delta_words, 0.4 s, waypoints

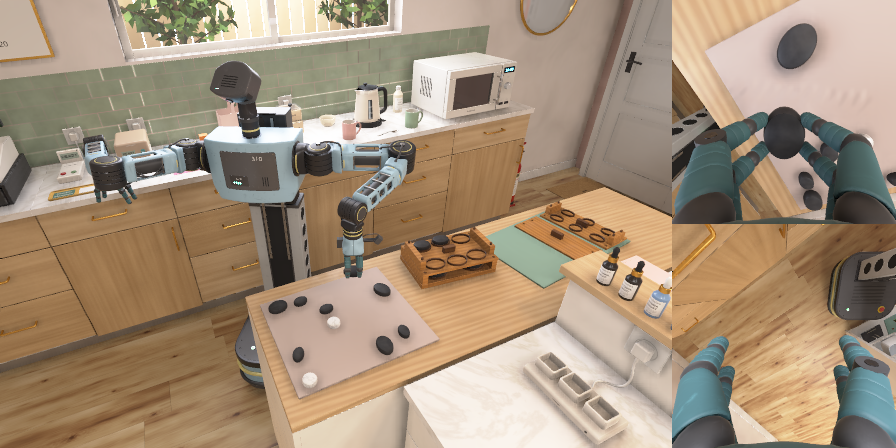R -895 735 1386, 0 100 0, 99 0 -16, 112, tips 19 -66 131, 19 66 131, -19 66 131, -19 -66 131. L 23 820 1004, -1 100 0, 2 0 -100, 30, tips 19 23 130, 19 -23 130, -19 -23 131, -19 24 131. Base. Camera 916, -2 54 84, 100 4 0

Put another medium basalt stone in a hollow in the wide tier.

R right 0 tipaway 0 L right 166 up 37 away 29 ccw 9 close 15t500488496i500521492m500521492r500478492 B500500500
